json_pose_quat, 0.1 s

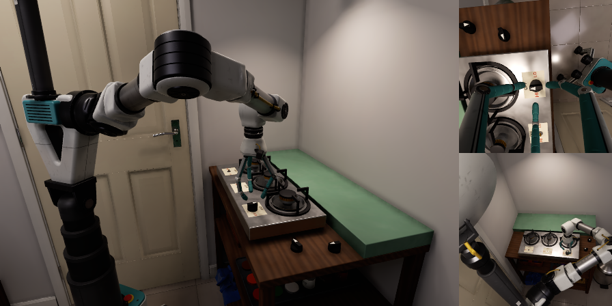R 225 -575 923, 0 1 -100, 1 100 1, 52, tips 0 -33 199, 28 16 199, -28 16 199. Base. Camera -526 -797 1335, 88 36 -32, 37 -93 -3
{"arm": {"position": [0.225, -0.575, 0.923], "rotation": [0.000, 0.003, 1.000, 0.004], "gripper": 0.052, "thumb": [0.000, -0.033, 0.199], "index": [0.028, 0.016, 0.199], "middle": [-0.028, 0.016, 0.199]}, "base": [0.000, 0.000, 0.000]}

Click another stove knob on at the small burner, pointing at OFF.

{"arm": {"position": [0.218, -0.593, 0.951], "rotation": [0.003, -0.149, 0.989, 0.007], "thumb": [0.000, -0.032, 0.199]}}
